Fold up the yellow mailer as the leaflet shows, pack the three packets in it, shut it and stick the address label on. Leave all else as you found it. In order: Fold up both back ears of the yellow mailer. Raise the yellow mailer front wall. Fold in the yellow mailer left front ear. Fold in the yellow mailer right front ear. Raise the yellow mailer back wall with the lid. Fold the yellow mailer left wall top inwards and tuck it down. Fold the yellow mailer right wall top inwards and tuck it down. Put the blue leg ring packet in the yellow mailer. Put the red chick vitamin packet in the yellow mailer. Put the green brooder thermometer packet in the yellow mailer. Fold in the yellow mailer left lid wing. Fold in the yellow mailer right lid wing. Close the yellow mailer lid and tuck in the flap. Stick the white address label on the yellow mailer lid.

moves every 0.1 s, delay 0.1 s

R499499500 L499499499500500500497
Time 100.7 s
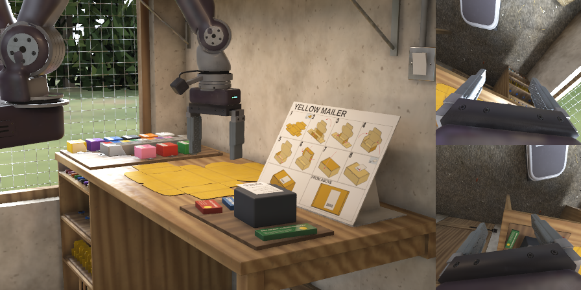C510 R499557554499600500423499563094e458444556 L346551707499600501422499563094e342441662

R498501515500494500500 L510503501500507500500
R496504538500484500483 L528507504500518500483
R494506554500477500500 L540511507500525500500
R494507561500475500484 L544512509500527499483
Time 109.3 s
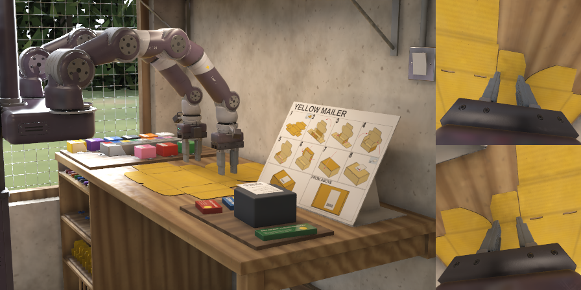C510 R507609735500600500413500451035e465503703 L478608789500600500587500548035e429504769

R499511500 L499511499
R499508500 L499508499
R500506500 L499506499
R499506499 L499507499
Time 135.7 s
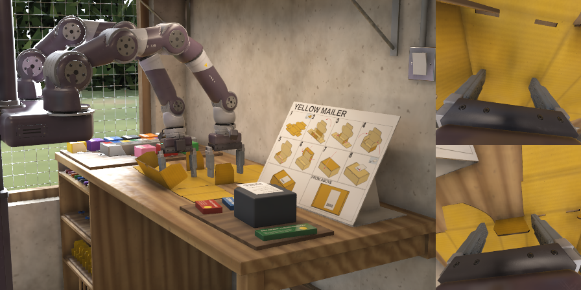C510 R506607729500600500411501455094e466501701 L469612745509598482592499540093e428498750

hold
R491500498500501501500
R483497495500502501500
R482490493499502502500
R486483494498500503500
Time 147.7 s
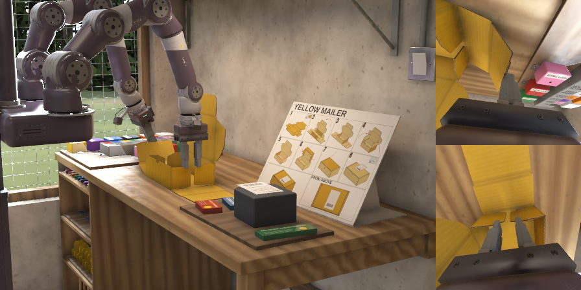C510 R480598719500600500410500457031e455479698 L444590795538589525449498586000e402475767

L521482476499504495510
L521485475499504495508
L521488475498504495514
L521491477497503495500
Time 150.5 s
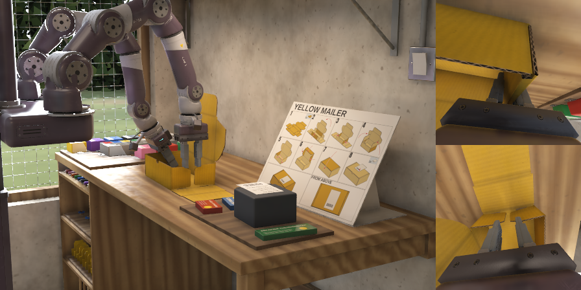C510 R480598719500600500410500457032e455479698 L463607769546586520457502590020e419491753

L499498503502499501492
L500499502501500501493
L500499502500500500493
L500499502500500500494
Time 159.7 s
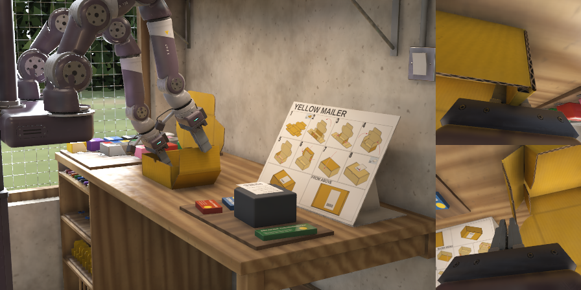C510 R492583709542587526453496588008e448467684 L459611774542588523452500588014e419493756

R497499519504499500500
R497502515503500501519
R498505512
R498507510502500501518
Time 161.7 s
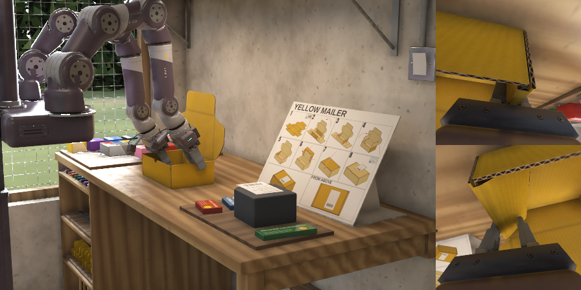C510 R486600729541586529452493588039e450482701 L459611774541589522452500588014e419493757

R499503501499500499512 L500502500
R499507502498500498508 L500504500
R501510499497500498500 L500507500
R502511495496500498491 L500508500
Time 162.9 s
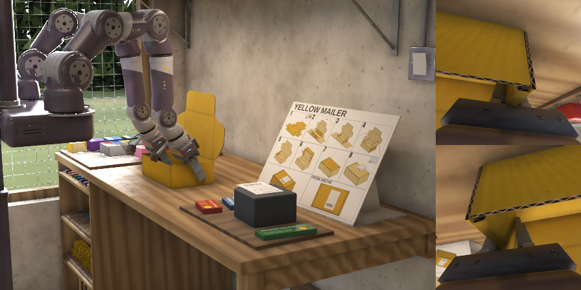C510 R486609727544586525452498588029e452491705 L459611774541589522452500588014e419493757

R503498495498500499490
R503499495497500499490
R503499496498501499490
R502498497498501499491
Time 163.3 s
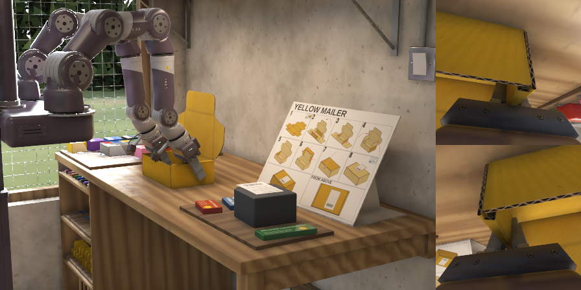C510 R487608726543586526452498587016e453490703 L459611774541589522452500588014e419493757

R501498499498500499492
R501499499498500499493
R501499500499500500493
R501499500500500500493 L500508500
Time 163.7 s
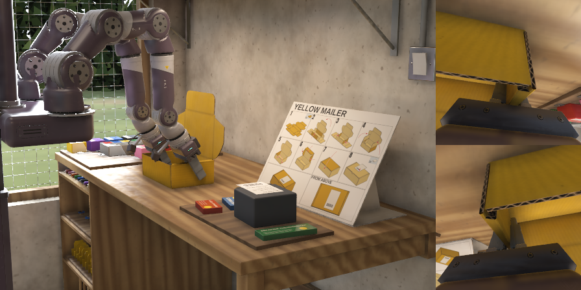C510 R487608726544586524452500588013e453490703 L459611774541589522452500588014e419493757

hold
hold
R501503500500500500508
R501507500
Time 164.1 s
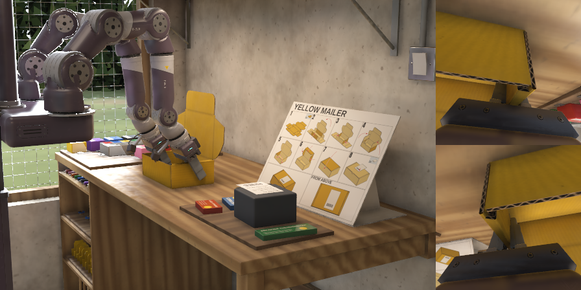C510 R487608725544586524452500588013e453490704 L459611774541589522452500588014e419493757

R501510500
R501514500
R502517500500500500508
R502518500
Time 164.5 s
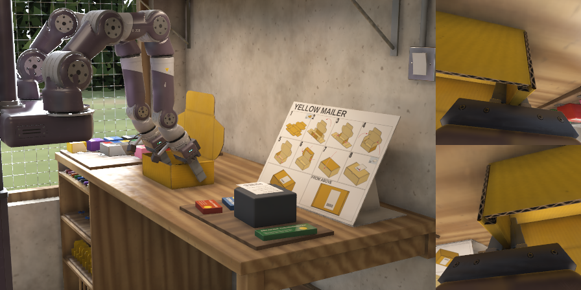C510 R487610725544586524452500588015e453491704 L459611774540589522452500588014e420494757

R502513500
hold
hold
hold
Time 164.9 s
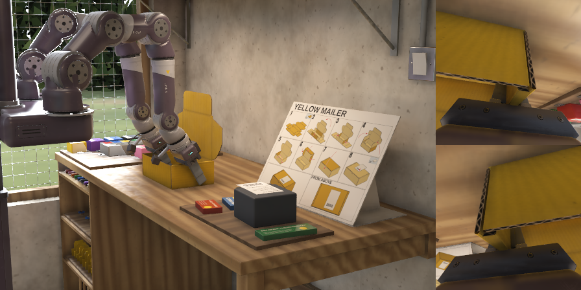C510 R487612725543587524452500588014e454493704 L459611774540589522452500588014e420494757

R503506501503499500510 L500504500500501496510
R503502500505498502518 L500499500498501495518
R503497500507498502500 L500495500498502493500
R501493499507498503500 L499491500498502494500
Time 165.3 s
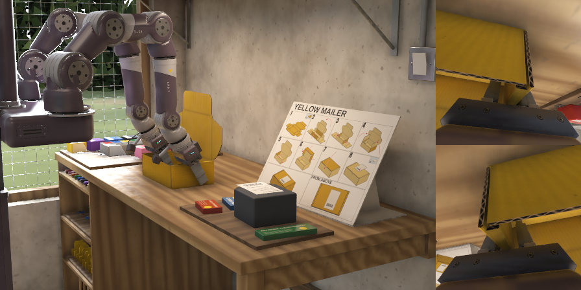C510 R487611725540588527451496587032e455492703 L458610774543588520452503588032e418493757

R495482497502499504500 L496481497497501499500
R488473493497499506500 L492473495497500504500
R484470492495499507500 L489470494496501507500
R486471492495500507503 L489470494496502508503
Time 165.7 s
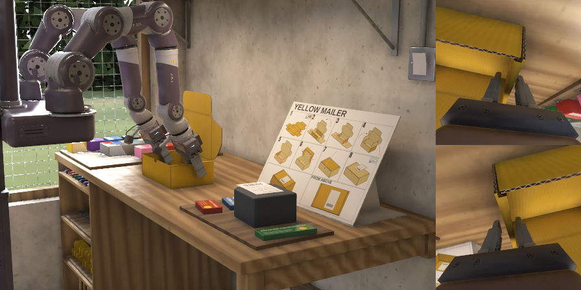C510 R485604724533590528451491587032e454485698 L457602773542589515454507588032e414486758

R492474495495499504500 L491469499499505507500
R498478495496497502500 L492470505503510506495
R503483491495493500500 L491476508506516506500
R507489483492489499506 L489484509507521507496
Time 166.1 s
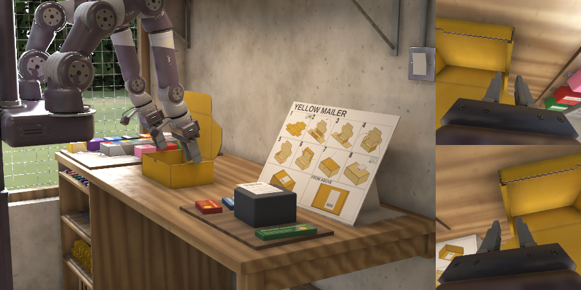C510 R483593721528593524449494586035e449474694 L453590774535593512463502593030e408475757

R512494473490485499500 L488491510508523508500
R517497464488482500507e505498490 L488494512508524508495e500492508
R520501459487480501500 L488496512507523508500
R521504457487478502508 L488496513506524508496
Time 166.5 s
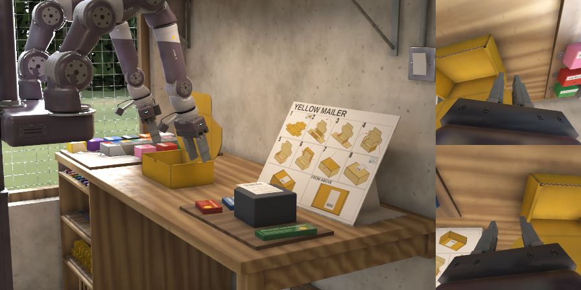C510 R488591710524596515430506572048e451471688 L448587778529595512496489599021e405470759

R521506456488477503500 L488497513505524508500
R522505456490477504507e515510474 L488497513505523508496
R520504460494479505500 L489498511504521507500
R515503466499481505500 L490497510504518505500
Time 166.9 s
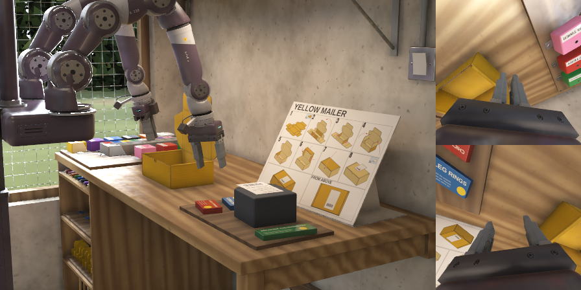C510 R496593695517598508413511547063e459473679 L444586783523597511527483595013e408466764

R513503468501482505506 L490496509503517505496
R516505465500480504500 L489497510502520505500
R519506461498478503500 L489497512501523505500
R521506457495476502500 L489497513500525504500
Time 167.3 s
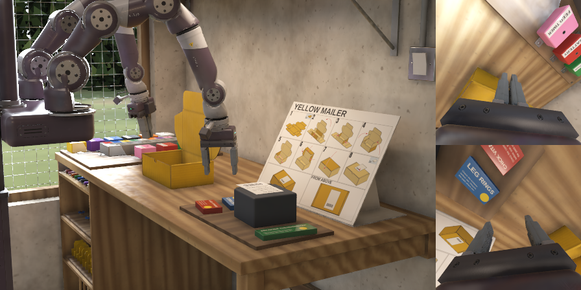C510 R502595681507599511402504521069e464477668 L440585786518598511553481583008e407465767

R521506456492476501500 L488497513501525504492
R521505456491476501500 L486497513503526505500
R518505461492479501500 L486498512505524505500
R511503476495487500500 L491499507504515503500
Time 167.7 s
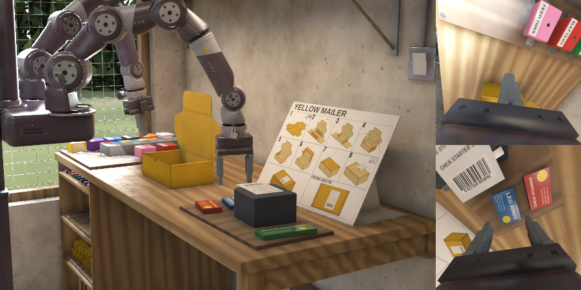C510 R512598661500600503402501482069e470484659 L434584792513599508582485555000e404464772

R504501491498495499500
L498499501
hold
hold
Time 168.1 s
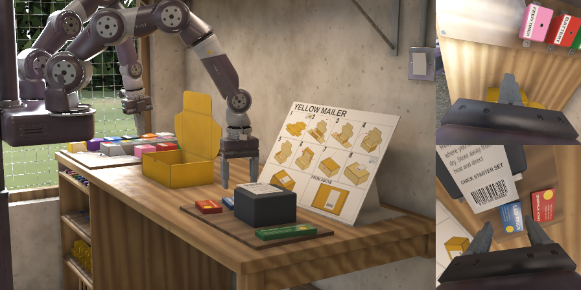C510 R514599656500600501403500474069e471486656 L433583794512599509587485547000e404464772

hold
R498498501
R497498501 L497499500
hold
hold
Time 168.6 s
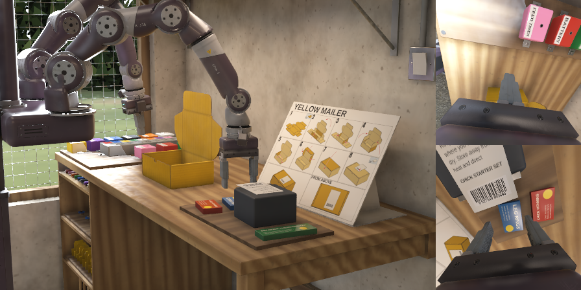C510 R514599657500600500403500474069e471485657 L433583794512599509587485547000e403463772

R499498500
hold
R498501501
R495509504
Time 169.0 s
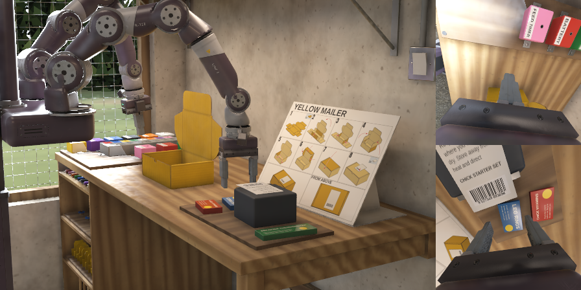C510 R514598657500600500403501474069e471485657 L432583794512599509587485547000e403463772

R493516506500501500500
R495521505
R498523502
R499522500
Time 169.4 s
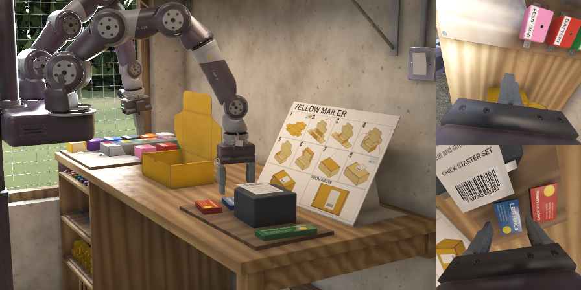C510 R512604659500600500403500475069e472489658 L432583794512599509587485547000e403463772

R499516499
R499508500
hold
hold
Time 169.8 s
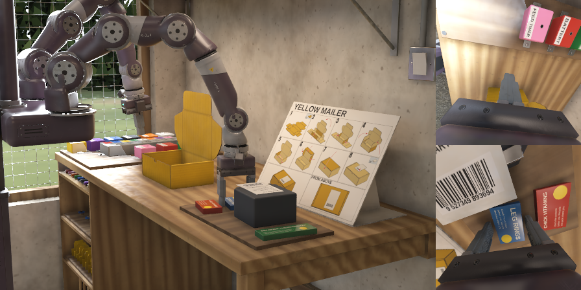C510 R512612659500600500403500475069e475495658 L433583794512599509587485547000e403463772

R499498500500500500497
R500498500500500500496
R500499500
R499499500500500500497
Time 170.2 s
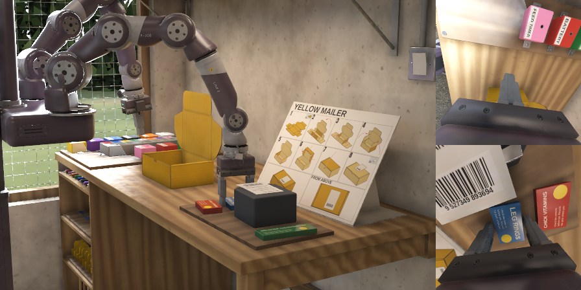C510 R512612659500600500403500475065e475495658 L432583794512599509587485547000e403463772

hold
R499499500500500500497
hold
R499499500500500500497
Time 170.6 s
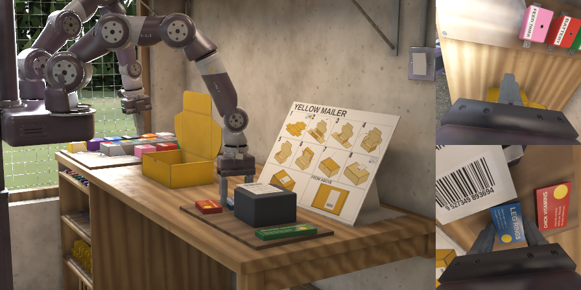C510 R512612659500600500403500475059e475495658 L432583794512599509587485547000e403463772

hold
R499499500500500499497
hold
hold
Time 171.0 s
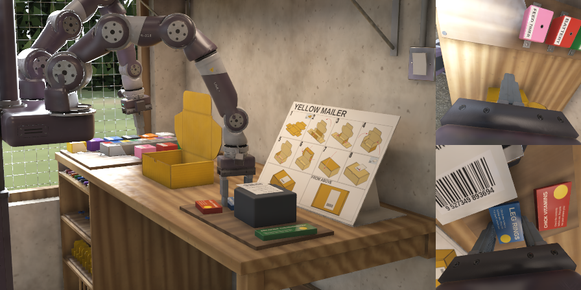C510 R512612659500600500403500475055e475495658 L433583794512599509587485547000e403463772

hold
hold
R498488501500501500500
R496478504500504500500
R491476514500509499500
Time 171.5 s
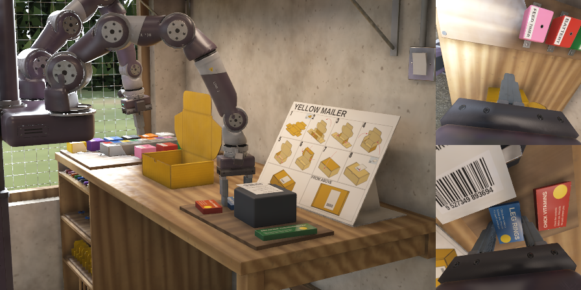C510 R512610659500600500403501476054e474494658 L433583794512599509587485547000e403463772

R484480526500513499500
R477482540501516499500
R473482549501518499500 L499500501
R471481553502520499500
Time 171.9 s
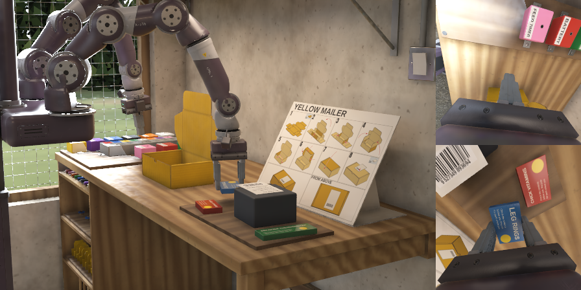C510 R507602669502600500400502493054e469484664 L432583794512599509587485547000e403463772

R470481553502521499500
R469481552503521500500
R469481552504520500500
R468482553504520499500
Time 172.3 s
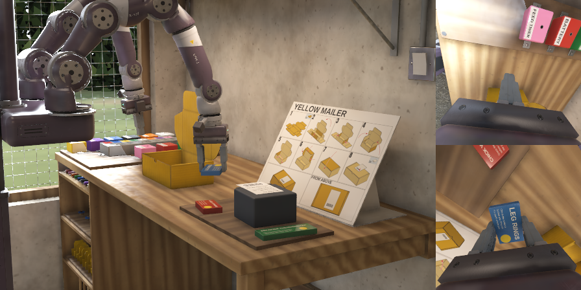C510 R495594691505600501403504522054e459476678 L432584794512599509587485547000e403463772

R468483554504520500500
R469486555504521501500
R470490554503522502500
R469497555501522504500
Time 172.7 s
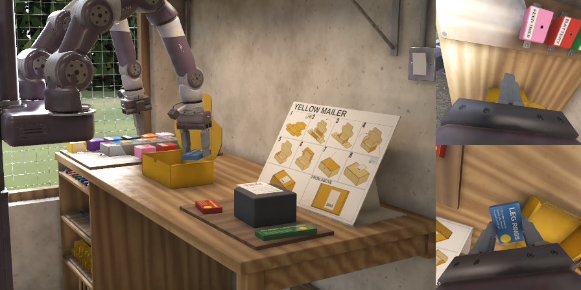C510 R483587713506600503413504549054e449471689 L432584794512599509587485547000e403463772

R468505554500521505500
R470514554499520505500
R474520552498518504500
R479526549499515503500
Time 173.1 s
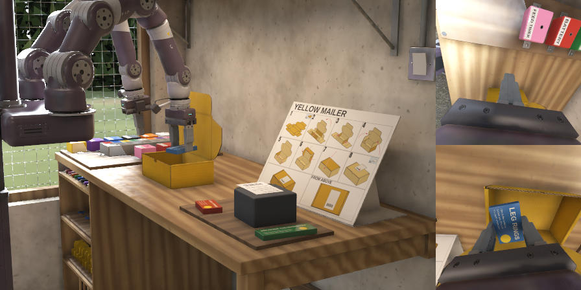C510 R471589735502600501432501573054e442475703 L432584794512599509587485547000e403463772

R485530544501513501500
R491532534502511500500
R495531523502509500500
R498527512502505500500
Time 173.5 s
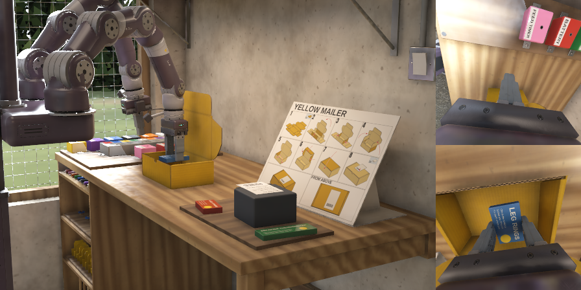C510 R464599752500600499446501584054e440489716 L432584794512599509587485547000e403463772

R499523505
R500519501
R500515499
R500508499
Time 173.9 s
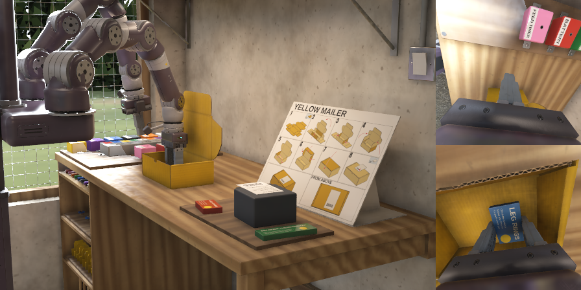C510 R464611757500600500452500588054e441499720 L432584794512599509587485547000e403463772

hold
hold
hold
hold
R500499498500501500500
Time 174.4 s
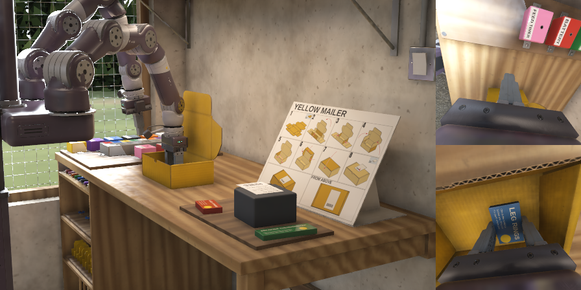C510 R464613757500600500452500588054e441500720 L432584794512599509587485547000e403463772

R500499497
R500499497
hold
hold
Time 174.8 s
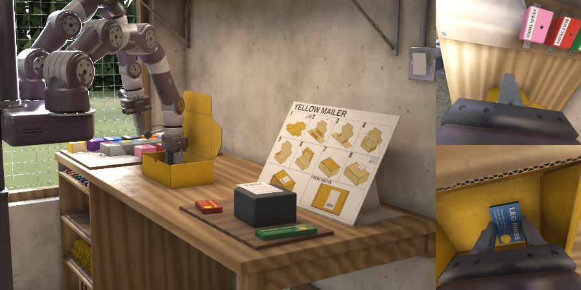C510 R464613756500600500452500588054e442500720 L432584794512599509587485547000e403463772

hold
R500499499500500500513
hold
hold
hold
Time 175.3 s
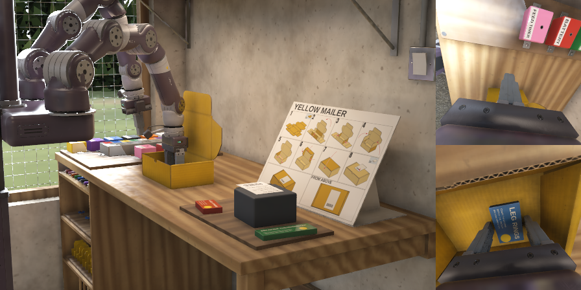C510 R464613756500600500452500588067e442500720 L432584794512599509587485547000e403463772

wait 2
R499490498500499500500
R499475497500498500500
R501465491501495499500
R504465478501490499500
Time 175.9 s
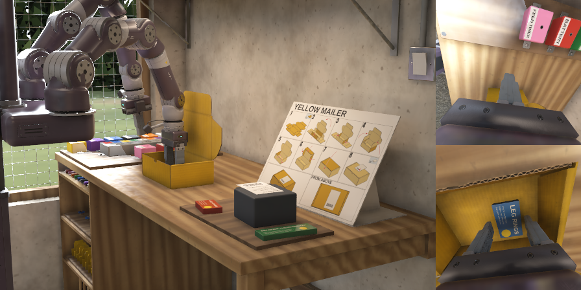C510 R464607756500600500451500587067e441496719 L432584794512599509587485547000e403463772

R508467463500484500500
R512469451499481500500
R516473443498479500500
R517480439498478501500
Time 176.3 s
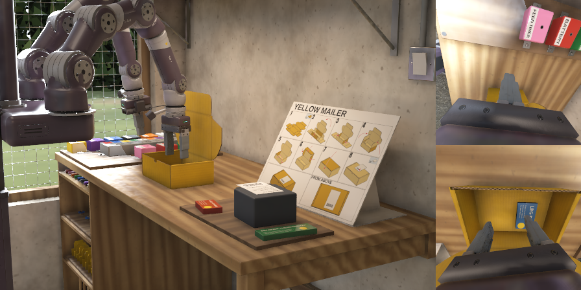C510 R467595743501600502435500576067e442481708 L432584794512599509587485547000e403463772

R518488437498477501500
R518496436498477501500
R519501436498477500500
R518505435499478500500
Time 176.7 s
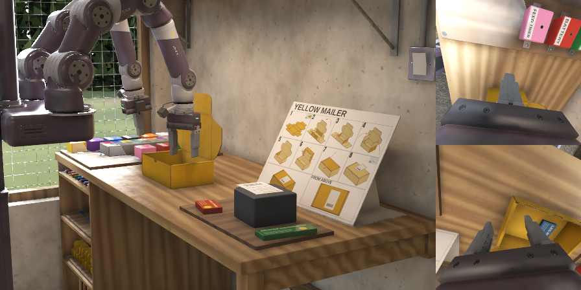C510 R475590715499600500412499548067e447472694 L432584794512599509587485547000e403464772

R518507435499478499500
R518508435499478499500
R518508436499478499500
R517510435499478499500
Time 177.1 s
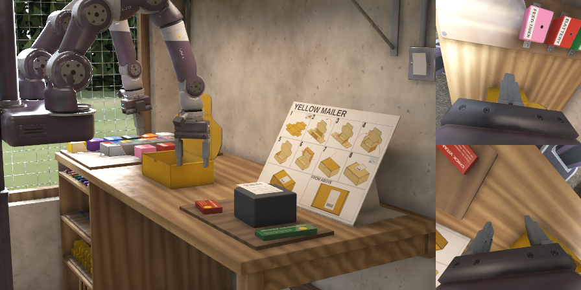C510 R483592689499600501402499518067e454472679 L432584794512599509587485547000e403463772

R518510435499478499500
R518510435499478499500
R517509439498479499500
R515508446498481499500
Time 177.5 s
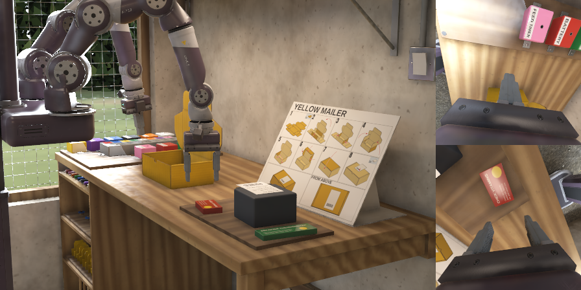C510 R489596666499600502401500490067e461475662 L432584794512599509587485547000e403463772

R510506460498486499500
R504503480
R501500494
hold
